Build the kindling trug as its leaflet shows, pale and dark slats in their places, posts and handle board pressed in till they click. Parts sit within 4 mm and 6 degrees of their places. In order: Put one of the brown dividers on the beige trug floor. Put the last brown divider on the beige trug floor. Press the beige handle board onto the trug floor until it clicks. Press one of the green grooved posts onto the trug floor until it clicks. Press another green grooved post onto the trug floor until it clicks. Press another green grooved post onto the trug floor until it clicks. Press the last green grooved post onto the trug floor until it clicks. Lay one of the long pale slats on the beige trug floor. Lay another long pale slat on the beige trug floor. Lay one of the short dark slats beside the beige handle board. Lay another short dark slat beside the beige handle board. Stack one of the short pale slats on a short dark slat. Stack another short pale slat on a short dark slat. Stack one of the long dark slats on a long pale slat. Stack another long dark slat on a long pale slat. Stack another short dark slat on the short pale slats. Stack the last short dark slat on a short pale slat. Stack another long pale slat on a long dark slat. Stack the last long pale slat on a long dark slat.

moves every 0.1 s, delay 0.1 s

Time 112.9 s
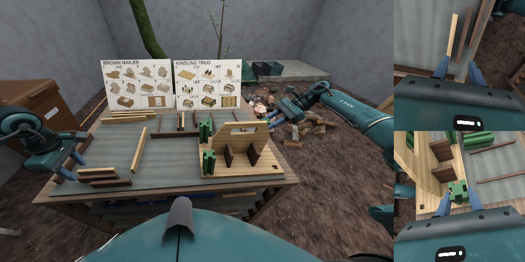C543 R577594361428569497495499600038e616556288 L399603309500600500507500400046e366548243 E494543

R500514500
hold
hold
R500505501e501496500
R500499501
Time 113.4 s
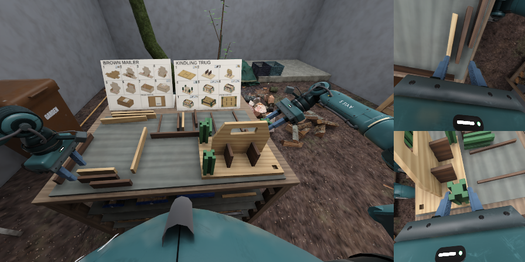C543 R577594361428569497495499600038e616556288 L399603309500600499507499400046e366548243 E494543

R500498501
hold
L500500500
hold
R500498500500500499515
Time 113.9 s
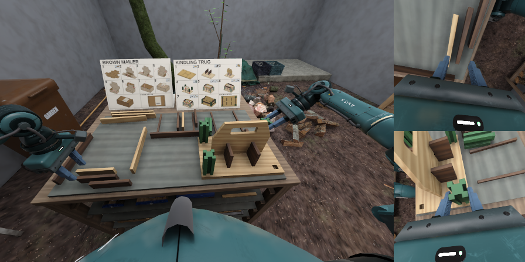C543 R576594360428570497495499600038e616555287 L399602309500600499507499400046e366548242 E494543

hold
hold
hold
R502499501
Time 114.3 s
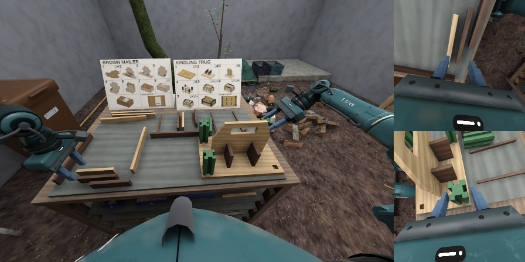C543 R576593360429570497495499600053e616554287 L399603309500600499507499400046e366548242 E494543

R511489501
R519479502500499500500
R516476503502495498500
R505478504505489495500
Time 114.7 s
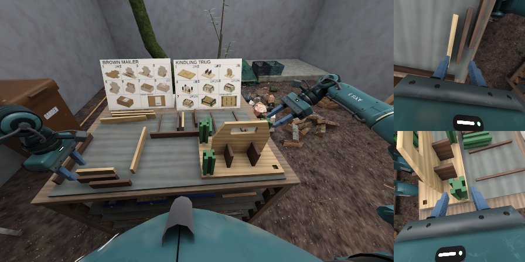C543 R582586361430571496491498600053e615551289 L399603309500600499507499400046e366548242 E494543

R483486505507483492500
R463495506509479491500
R451501507510476490500
R449503508511475489500
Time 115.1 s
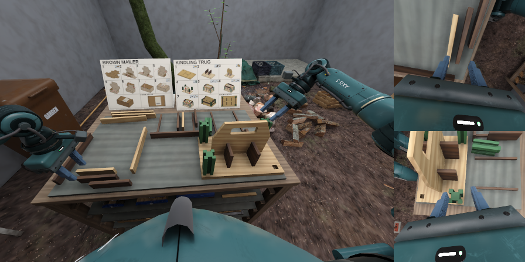C543 R572583363441579487466489593053e610549295 L399603309500600499507499400046e366548242 E494543

R448504508511474489500
R448503509511475489500
R448504509511475489500
R449506509512475489500
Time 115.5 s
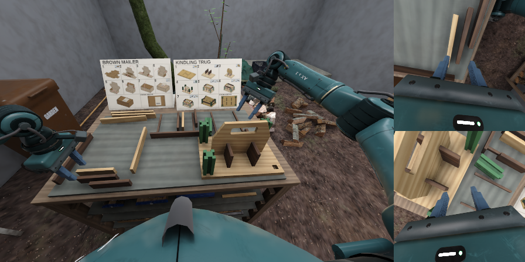C543 R549584367462591483431485571053e597547306 L399603309500600499507499400046e366548242 E494543

R450509509511475489500
R451513509511475489500
R455520509511475490500
R461525509510477490500
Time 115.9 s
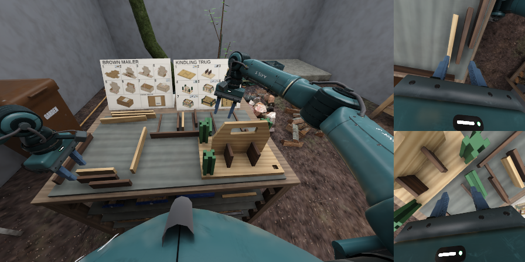C543 R525591372486599489406491532053e573544315 L399603309500600499507499400046e366548242 E494543

R471529507509480491500
R480529505508483493500
R490519503505490496500
hold
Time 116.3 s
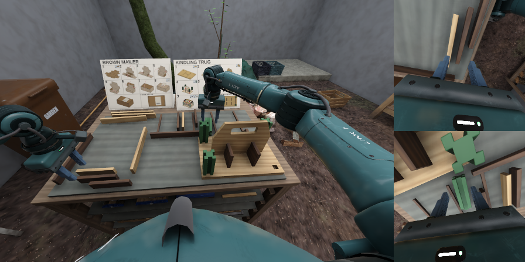C543 R516601374499600498400499509053e563547317 L399603309500600499507499400046e366548242 E494543

hold
hold
hold
R500507499
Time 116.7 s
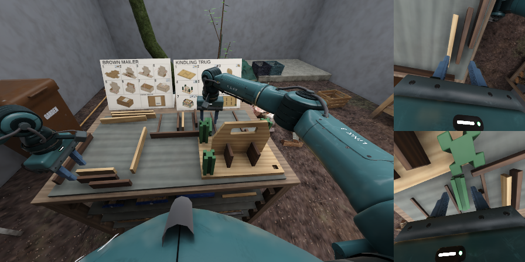C543 R515602374499600499400499508053e563547317 L399603309500600499507499400046e366548242 E494543

R501514499501501501500
R501520499
R501522500
R499522500
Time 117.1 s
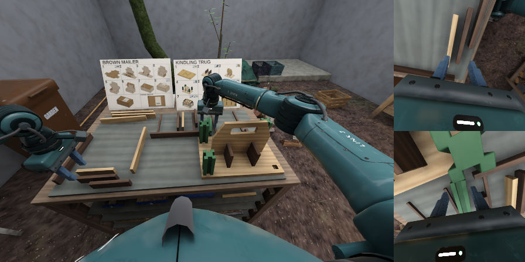C543 R516608374498600500400498509053e564550316 L399603309500600499507499400046e366548242 E494543

R499517500
R500510500
hold
R500500500
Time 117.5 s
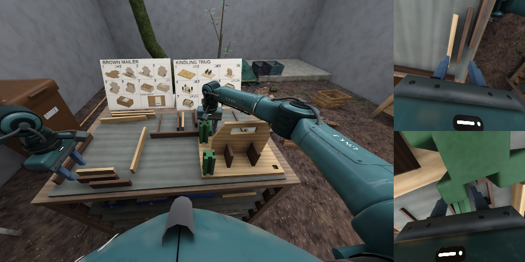C543 R515615374498600499400498509053e563554316 L399603309500600499507499400046e366548242 E494543

hold
R500500500500500500460
R500500500500500500460
R500500500500500500460
R500500500500500500460
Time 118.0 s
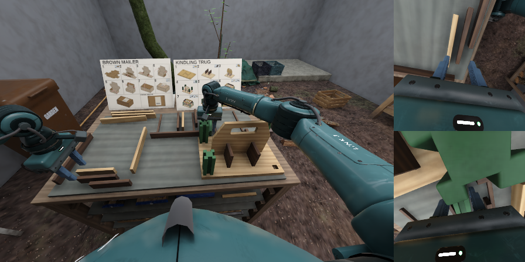C543 R515615374498600500400498509039e563554316 L399603309500600499507499400046e366548242 E494543

R500500500500500500490
R500500500500500500490
R500498500500500500490
R500490500
R500480500
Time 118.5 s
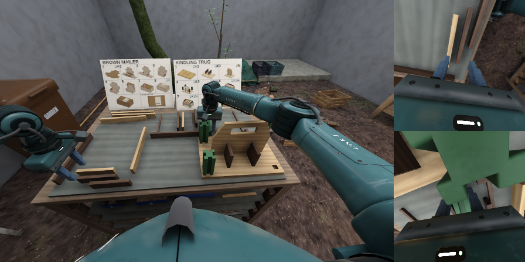C543 R515614374498600499400498509037e563554316 L399603309500600499507499400046e366548242 E494543

R500474500
R500474500
R500483500
hold
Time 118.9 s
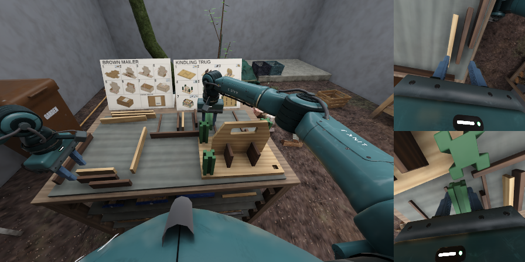C543 R515603374498600500400498509037e564549316 L399603309500600499507499400046e366548242 E494543

hold
hold
R500480500
R500460500
R500449500
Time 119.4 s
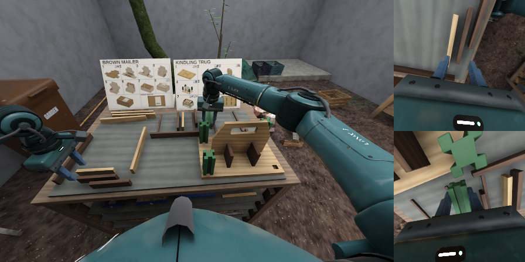C543 R515600374498600499400498509037e564547316 L399603309500600499507499400046e366548242 E494543

R500446500
R500444500
R499444500
R500446500
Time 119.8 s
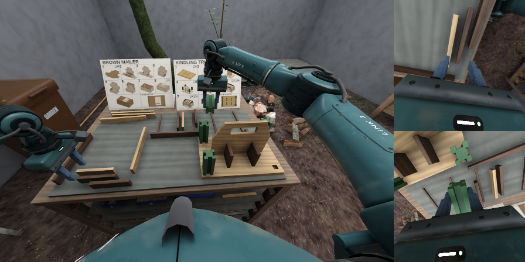C543 R516576374498600500400498509037e563535317 L399603309500600499507499400046e366548242 E494543

R500447500
R500453500
R500461500
R500478500
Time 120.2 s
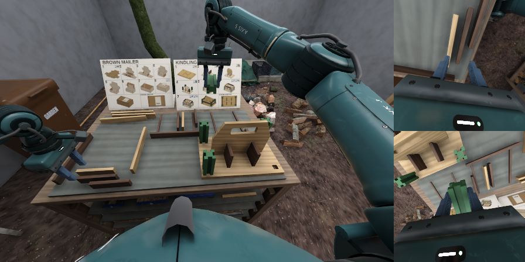C543 R516554374498600499400498508037e556522315 L399603309500600499507499400046e366548242 E494543

hold
hold
hold
B500500499
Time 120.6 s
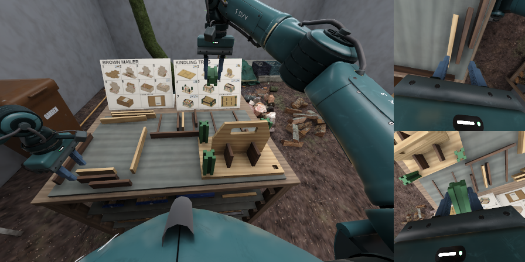C543 R516548374498600499400498508037e554519314 L399603309500600499507499400046e366548242 E494543

B499501493
B499503483
B498505470
B497507457
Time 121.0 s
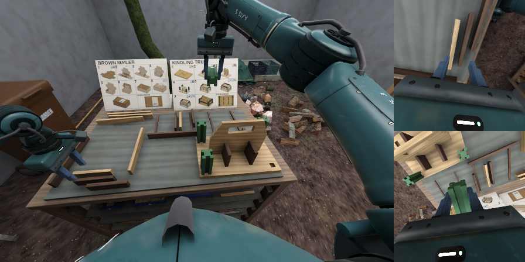C543 R516548374498600499400498508037e553519315 L399603309500600499507499400046e366548241 E494543

B497509447
B496511439
B496512433
B496512428
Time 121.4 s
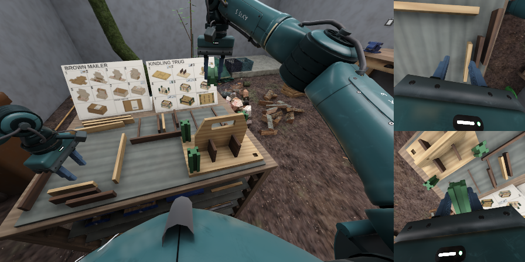C543 R516548374498600499400498508037e552519316 L399603309500600499507499400046e366548239 E494543

B495512425
B495512425
B496512427
B496512431
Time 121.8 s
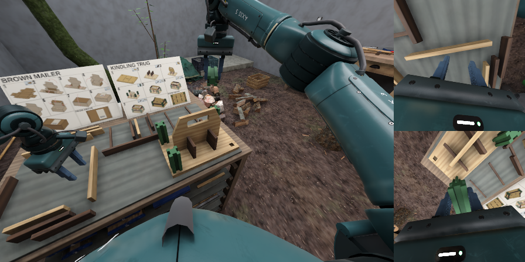C543 R516548374498600499400498508037e552519316 L399603309500600499507499400046e366548239 E494543

B496511438
B496509447
B497507456
B498505468
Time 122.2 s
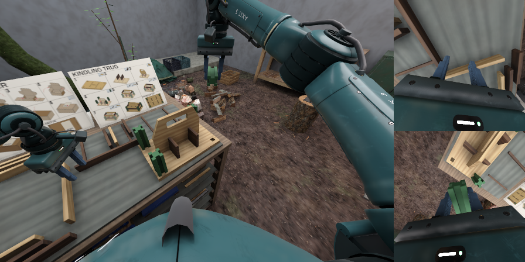C543 R516548374498600499400498508037e554519314 L399603309500600499507499400046e366548243 E494543

B499504479
hold
hold
hold
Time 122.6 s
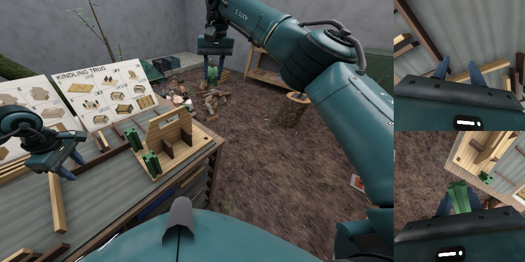C543 R516548374498600499400498508037e554519314 L399603309500600499507499400046e366548243 E494543

hold
hold
R498505497498506506500 L481499499500495500471
R497511495496512512500 L461498499500489500500
R497515494495515516500 L450497498500487500500
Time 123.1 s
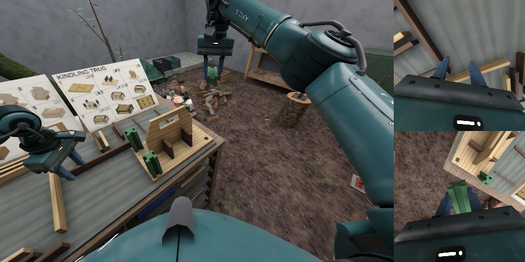C543 R515549373495600498401495512037e556520314 L396603309500600499510499401043e366548241 E494543

R496516493494517518500 L446497498500486500500
R495517492492519520500 L445497498500485500500
R494518491492521522500 L445497498500485501500
R494518492492523524500 L446498498500486501500
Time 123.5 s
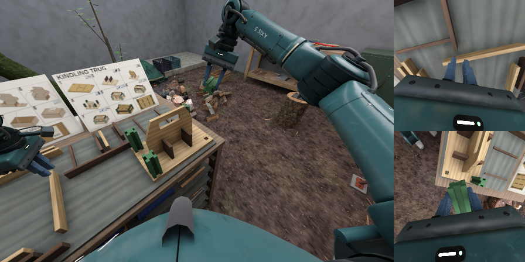C543 R514556370468594494412472538037e571531315 L373601308501600499531499405017e365544234 E494543

R495518492491524525500 L446498498500486500500
R495518492491524525500 L446497499500485500500
R496518493491524525500 L446497499500485501500
R497518494491524525500 L446497499500486501500
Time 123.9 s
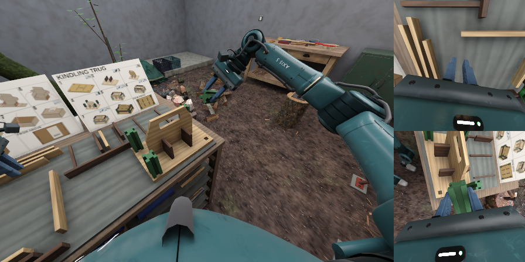C543 R511564367435576501446452569037e589547309 L349600307501600499552499414017e365544235 E494543

R497517494491524525500 L447497499500486501500
R498517495491525525500 L453498499500488501500
R499517495492525525500 L463498500500490501500
R500517496492525525500 L479498500
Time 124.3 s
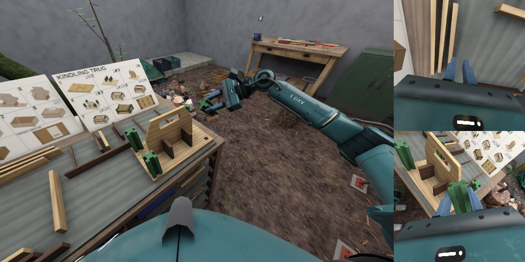C543 R510572364415548521494451587037e604563297 L326599306501600499568499427017e366547244 E494543

R500516496492523524500
R501512497494518519500 L500500501500500501500
R501508498496512513500
R501506499497509509500
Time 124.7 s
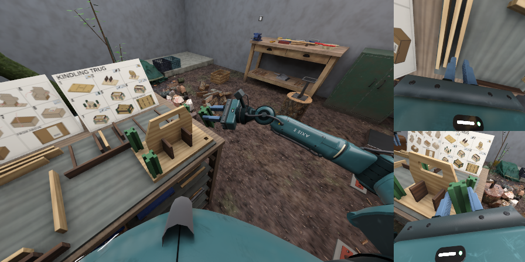C543 R510579363414522546538467586037e611572285 L321598306501600499572499430017e367548248 E494543

R501506499497509508500
R500505498497509509500
R498506497497509511500
R499508497496511512500
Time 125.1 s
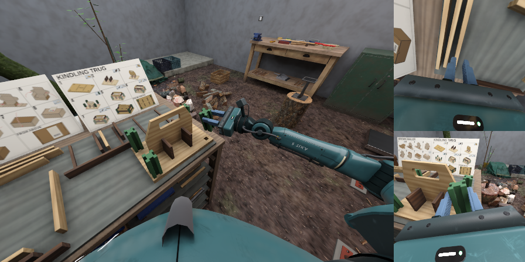C543 R511581362419513557554477581037e612574282 L321598306500600499572499430017e367548248 E494543

R502509498495512513500
R504509499495513513500
R503509499496513512500
R503506499498508507500
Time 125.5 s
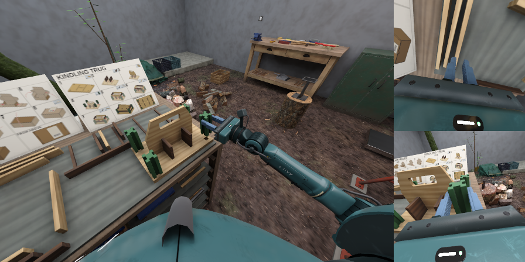C543 R511585361428502570570494572037e600598268 L321598306500600499572499430017e367548248 E494543

hold
hold
R499500500500500500500
hold
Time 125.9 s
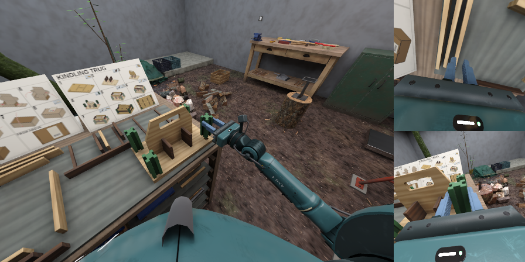C543 R512587361434499575575500566037e593605262 L321598306500600499572499430017e367548248 E494543

hold
R502502500500501500500 L501503505
R503504500 L502507508499501501500
R502504501 L501508507
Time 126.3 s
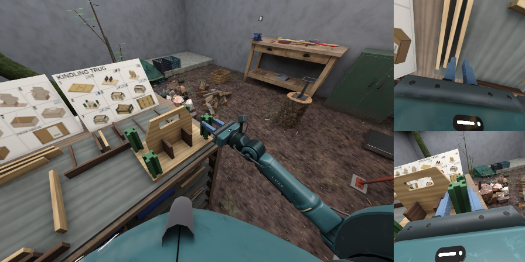C543 R513587361434499575575500566037e593606261 L321599307500600499572499430017e367548249 E494543

R501504501 L500509502
R500505500 L500516500
R500507499 L500523499
R500509500 L500526500
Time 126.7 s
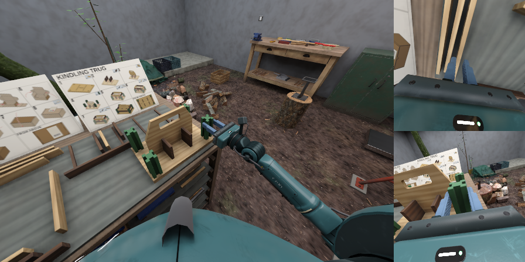C543 R513589361434499575575500566037e593606261 L322604309499600498571499430017e368550251 E494543

R500510500 L500525500
R500513500500500500500 L500522500
R500510500 L500518500
R500512500 L500510499
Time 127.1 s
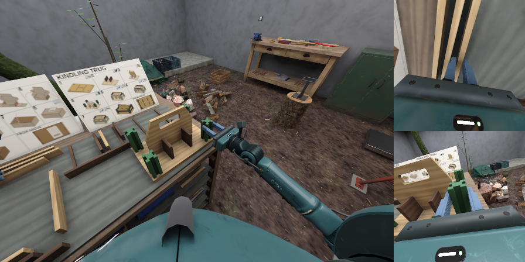C543 R513593361434498575575500566037e594605260 L322615309499600498571499430017e369553252 E494543

R500515501
R499515501498500499500 L500500501
hold
hold
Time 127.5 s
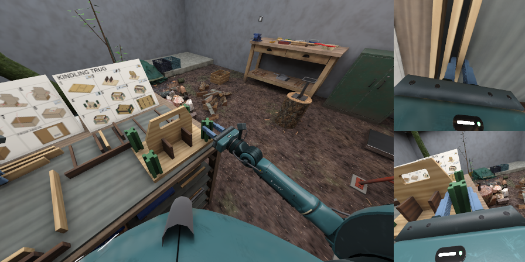C543 R513593362435495576576500565037e595605261 L322617309499600499571500430017e369554252 E494543

R499515500
hold
L500501502
hold
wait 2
